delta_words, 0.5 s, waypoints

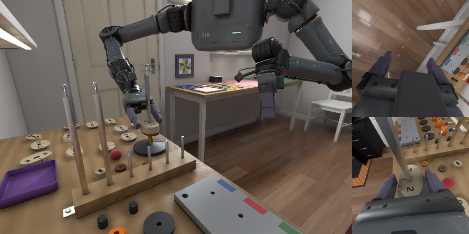R -95 198 569, 47 54 -70, -83 0 -56, 72. L 299 175 558, 2 93 -36, -51 -30 -81, 94. Base. Camera 297, 0 31 95, 100 2 0

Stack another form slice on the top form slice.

R left 37 up 9 away 40 cw 1 L right 0 B500500500
